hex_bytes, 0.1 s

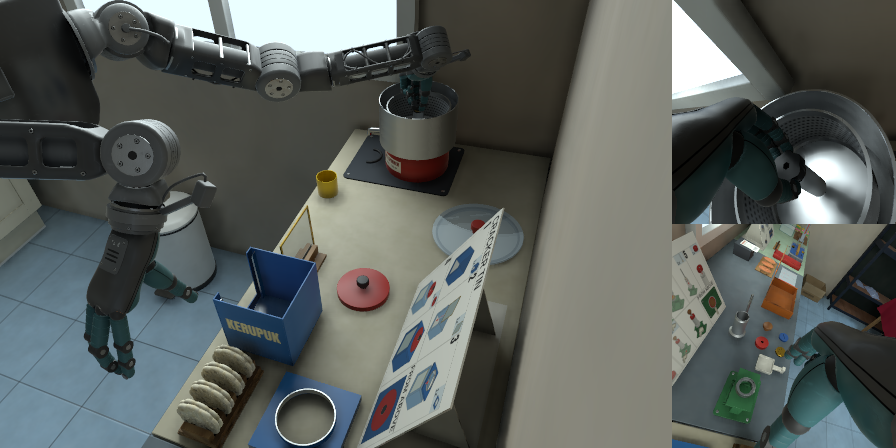R -260 525 409, 12 99 3, -53 9 -84, 96, tips 15 -12 123, 21 106 124, 4 106 125, -13 107 122. L 161 719 1257, 1 100 0, 33 0 -95, 29, tips 15 -25 124, 24 -70 125, 6 -69 125, -10 -40 64. Camera 920, -5 67 74, 100 7 0

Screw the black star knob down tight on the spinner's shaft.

8008008008008008000008008008008008008008008008008008008008027FA8027FB7FE9F0DA28008008008008008008008008008007FF7E8
